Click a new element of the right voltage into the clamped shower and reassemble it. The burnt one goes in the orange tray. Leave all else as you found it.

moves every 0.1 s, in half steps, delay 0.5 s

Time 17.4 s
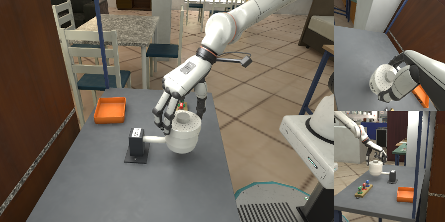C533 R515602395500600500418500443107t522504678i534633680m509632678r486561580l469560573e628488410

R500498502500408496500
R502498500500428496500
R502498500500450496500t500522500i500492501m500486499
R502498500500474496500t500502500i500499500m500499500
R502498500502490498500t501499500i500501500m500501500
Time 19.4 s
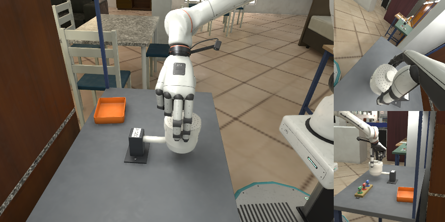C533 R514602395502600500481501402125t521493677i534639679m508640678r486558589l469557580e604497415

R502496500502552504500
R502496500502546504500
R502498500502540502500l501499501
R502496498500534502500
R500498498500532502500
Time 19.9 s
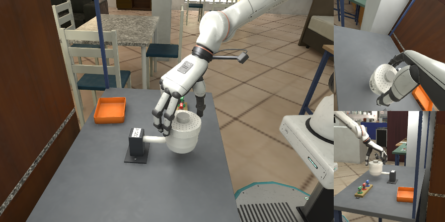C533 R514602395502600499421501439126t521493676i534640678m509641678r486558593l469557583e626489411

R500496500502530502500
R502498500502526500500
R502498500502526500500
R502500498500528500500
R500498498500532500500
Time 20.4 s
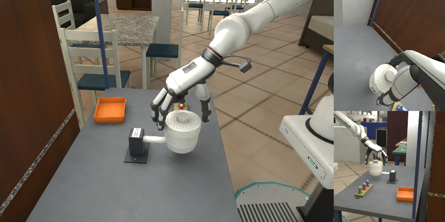C533 R515602395501600499402501480126t521493676i534640678m509641678r486558594l470555585e634487409

R500498500502534500500
R500498500502538500500
R502500500500544500500
R502500500500554500500
R500500502502570500500
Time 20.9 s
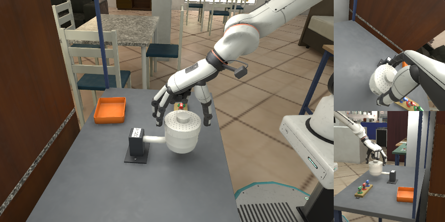C533 R515602395501600499400501507126t521493676i534640678m509641678r486557594l470555585e636487408

R500498500502586500500
R500500500502594498500
R500502500502596498500
R500504500502598498500
R502502500500598496500
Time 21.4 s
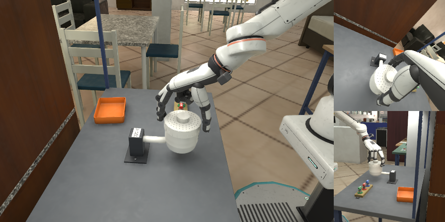C533 R515602395500600499413501549126t521493676i534640678m509641678r486557594l470555585e634487406

R504502500500598496500
R504504502500596496500
R504504502498596496500
R504504502498598498500
R504502500498598498500
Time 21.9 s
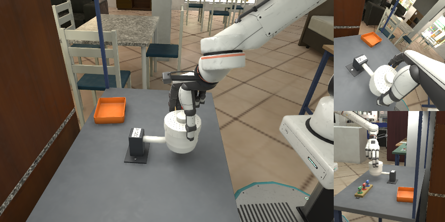C533 R514602395498600500483500599127t521493676i534640678m509641678r486557594l470555585e615493397

R504502500496596498500
R502502500496596498500
R502502500496594498500
R502500500496580498500
R502498502494560500500t500504501i500498500m500497500
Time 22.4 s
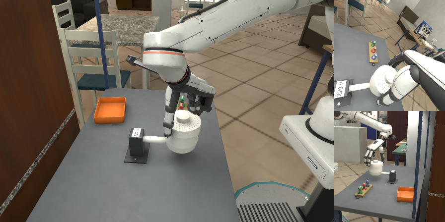C533 R514602395499600501568500573127t521493676i534640678m509641678r486557594l470555585e593506393

R502498500496534500500t500510501i500492500m500492500
R502498500496514500500t500513500i500489500m500488500
Rt500506500i500494500m500496500
Rt500507501i500500501m500498500r500500499l500501498
Rt501523502i499493502m499491500r500500496l501501497
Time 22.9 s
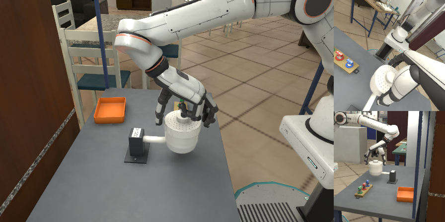C533 R514602395500600502600500500126t521493676i534640678m509641678r486557594l470555585e581516400

Rt502540500i499484502m499483499l501501496
R504498500500496500500t502542499i499482501m499482499r500500496l501501496
R504498500500478500500t502543497i499481500m500480498r500500496l501501496
R504498500500456500500r500500496
R504498500500430500500r500501496l500501497
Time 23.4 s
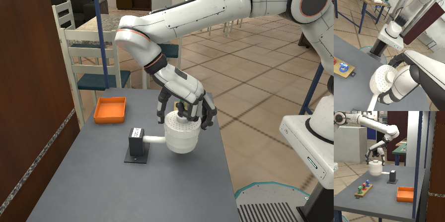C533 R514602395501600500599499489111t521500677i534632679m509633678r486558593l470556584e580516403

R504498500500412500500r500501496l500500497
R504498498500402500500r500501496l500501497
R504498498500402500500
R504496500502402500500t501543497r499501497l500501497
R504496500502400500500
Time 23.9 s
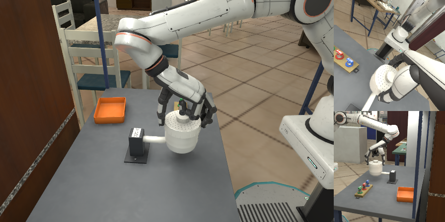C533 R514602395500600500599500512106t521503677i534630679m508631678r486557586l470557578e581516401

R504496500500402502500
R504496500500402502500t500543497r500502498l500501499
R504496500500402500500
R504496500500402500500
R504494502498404502500
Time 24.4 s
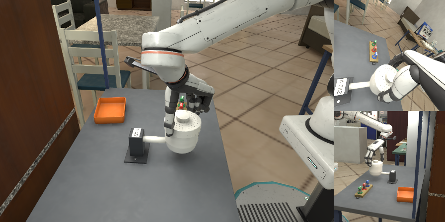C533 R514602395501600500552500586106t522503677i534630679m509631678r486559581l469558574e592506393

R504494502498404502500
R504494502498402502500
R504494502498406502500t499542497
R502494502498420502500
R502494502498436502500
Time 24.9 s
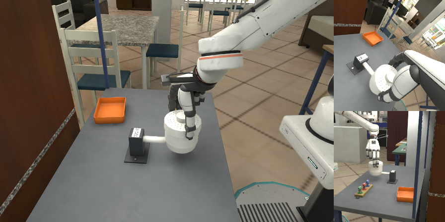C533 R514602395501600500472500596106t522503677i534630679m509631678r486560579l469560572e614493397

R502494502498448500500
R500494502498458500500
R500494502498464500500
R500494504498468500500
R500494504498470500500
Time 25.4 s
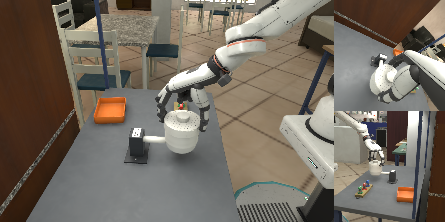C533 R514602395501600501407500536106t521503677i534630679m509631678r486561579l469560572e633487406

R500494504498472500500
R498494504498470500500
R498494504498470500500
R498494504500468500500
R498494504500466500500
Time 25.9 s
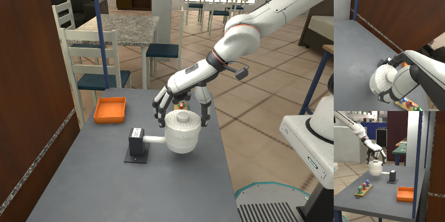C533 R515602394500600501400500500106t521503677i534631679m509631678r486561579l469560572e636487408

R498494504498460500500
R498496504498454500500
R498494502498448500500
R498494502500440500500
R498496502500428500500
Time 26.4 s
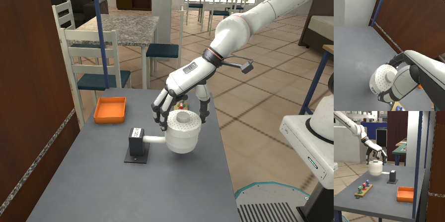C533 R515602394500600501404500472106t521503677i534631679m509631678r486561579l469560572e635487409

R498496502498418498500
R496496502498410498500
R496496500500406498500
R498496500500404498500
R498496498500408498500
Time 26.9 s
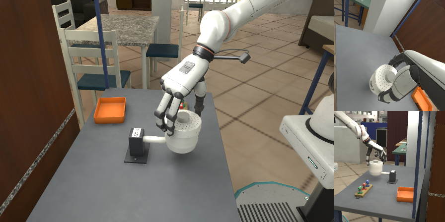C533 R515602394500600501429500430106t521503677i534631679m509631678r486561579l469560572e626489411

R498496498500424496500
R498498498500446496500t499528500i498487501m501487500
R498498496500470498500t500506500i500497500m500497500
R500498496500486500500t500499500i500501500m500501500
Rt499499500i500502500m499501500
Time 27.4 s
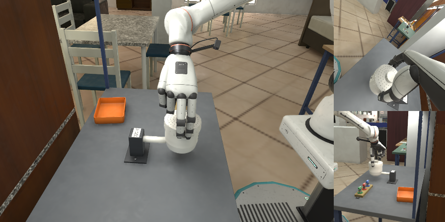C533 R515602395499600500506500400106t521503677i534631679m509631678r486561579l469560572e604497415

Rt499499500i500502500m500502500
Rt499499500i500503500m500503500
R502498500t499495500i500506500m500508500r500499502l500499502
R502498500500502500500t499493500r500495505l501496504
R502498502500520500500i499504500r500497509l500498506
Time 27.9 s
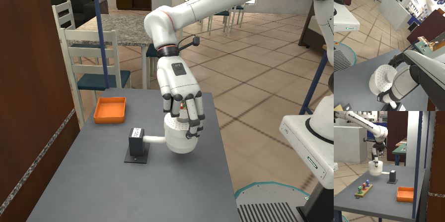C533 R514601395500600499541500409110t523500677i535632679m509632678r486561579l469560572e593504414

R502498502500544500500r500499505l502497506
R502496502500568500500r500500504l501499508
R502496500500586502500i500501499r500501505
R502494502500596502500r500500506
R504494502500598502500r500500503
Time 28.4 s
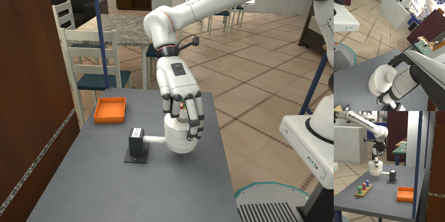C533 R514601394500600500538500408125t521493677i535639679m509640678r486557583l469557575e593504414

R504496502500592504500r500500502
R502496500500586506500
R502496500500576504500
R504496500500564504500l500500501
R502496500502554504500
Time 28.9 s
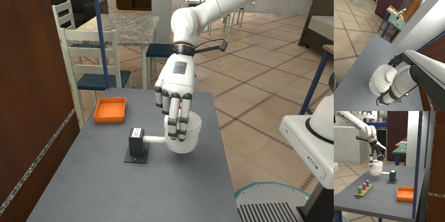C533 R514601394502600500467501405127t521492677i534640678m509641678r486557592l470555584e608495414

R502496500502548502500r500500501
R502496500502542502500
R502498500502536502500
R500498500502532502500
R500498500502530502500
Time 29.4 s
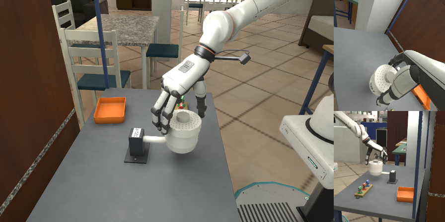C533 R514602395501600499416500446127t521492677i534641678m509641678r486557593l470555584e628488410

R502496498500528502500
R502498498500528500500
R502498500502528500500
R500498500502530500500
R500498500500534500500
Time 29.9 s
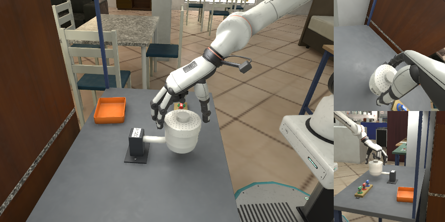C533 R514601395501600499401501485127t521492677i534641678m509641678r486557594l469555585e635487408

R502500500500540500500
R502500500502546500500
R500498500502554500500
R500498500502568500500
R500500502502584498500
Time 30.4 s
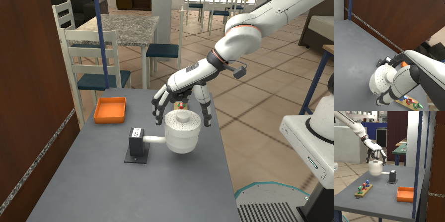C533 R514601395500600499401500513127t521492677i534641678m509641678r486557594l469555585e637487408

R500502500502594498500
R500502500500596498500
R502502500500596498500
R504502502502598498500
R504504502500598496500
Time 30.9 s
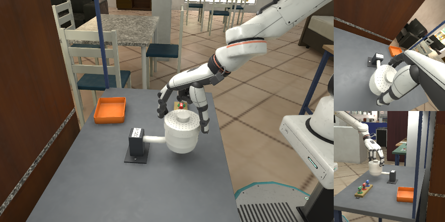C533 R514601395500600499416500555127t521492677i534641678m509641678r486557594l469555585e632488405

R502504500498596496500
R504504500498596496500
R504504500498596496500
R504502502498598496500
R504502502498596498500
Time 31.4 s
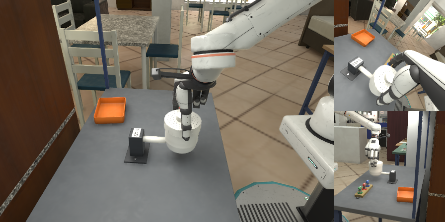C533 R514601395498600500500500600127t521492677i534641678m509641678r486557594l469555585e611495395

R504502502496596498500
R502502500496596498500
R502500500496580498500
R502500500496560500500t500501500i500497500m500498500
R502498500496536500500t500507500i500491500m500493500
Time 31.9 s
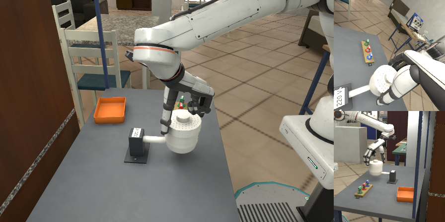C533 R514601395499600501573500568127t521492677i534641678m509641678r486557594l469555585e589509394

R502498500496516500500t500511500i500487500m500488500
Rt500510499i500495500m500489500
Rt500504500i500495500m500495500
Rt500504501i500496501l501500499
Rt500521502i499487501m500490500r500500497l501501497
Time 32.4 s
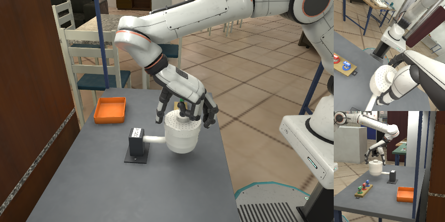C533 R514601395500600502600500497127t521492677i534640678m509640678r486557594l469555585e581516401

Rt501539499i499480500m500482498r500500496l501501496
R502498500498480502500t501545497i498477499m500479497r500500496
R502498500498456502500t501545497m500479497r500500496l501501496
R502498500500432500500i498477499r500500496
R502496498502414500500i498477500r500500496l501501497
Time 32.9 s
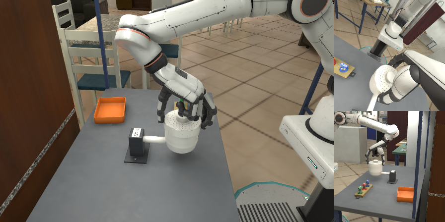C533 R514601395501600500599499490109t522500677i534629678m509631678r486557594l470555585e580516403

R502496498502404502500r499501496l500501497
R502496498502402502500
R502496498500404500500r499501496l500501497
R504496498500402500500
R504496498500402502500r500501496l500501497
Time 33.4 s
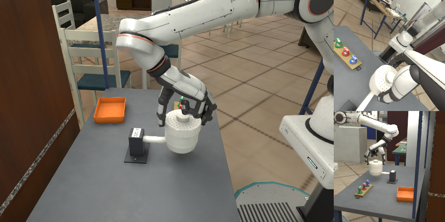C533 R514601395500600499596500527106t522501677i534628678m509629678r486557587l470557579e582515399

R504494498500402502500
R504494498500402502500
R504494498500402502500r500502499l500500499
R504494498498404502500
R506494500498404500500
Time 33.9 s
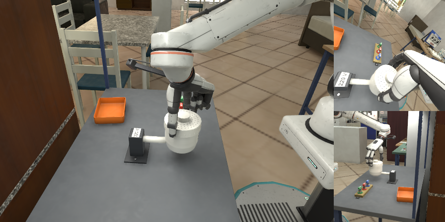C533 R514601395501600499537500593106t523502677i534628678m509629678r486558582l469559575e596504393

R506494500498402502500
R506494500498406502500
R506494502498420502500
R504494502498434500500
R504494502498446500500
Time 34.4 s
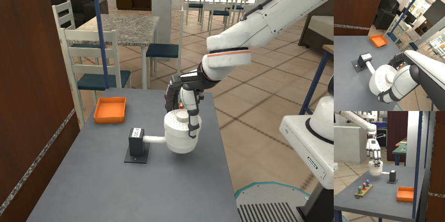C533 R514601395501600500449500586106t522502677i534628678m509629678r486560580l469559572e619491399

R504494502498456500500
R502494502498464500500
R502494504498468500500
R502494504498470500500
R502494504498472500500t499544497m500478498r499501499
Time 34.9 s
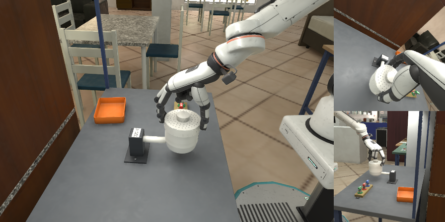C533 R514601395501600501404501528106t522502677i534629678m509630678r486560580l469559572e635487406

R502494504498472500500
R502494504498470500500
R500494504500468500500
R500494506500464500500
R500494506500462498500
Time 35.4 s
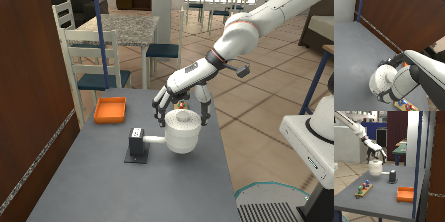C533 R514601394500600500400500495106t522502677i534629678m509630678r486560580l469559572e637487408

R500494506498456498500
R500494504498450500500
R500494504500442500500
R500494504500430498500
R498496504500418498500
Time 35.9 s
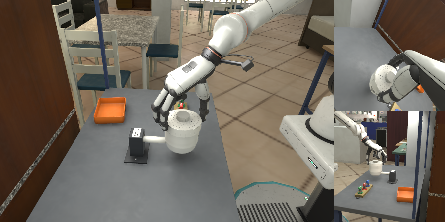C533 R515601394500600500406500465106t522502677i534629678m509630678r485561579l468559572e634487409

R498496504498410498500
R498496504500406498500
R498496502500404498500
R498496502500408498500
R496496500500424496500
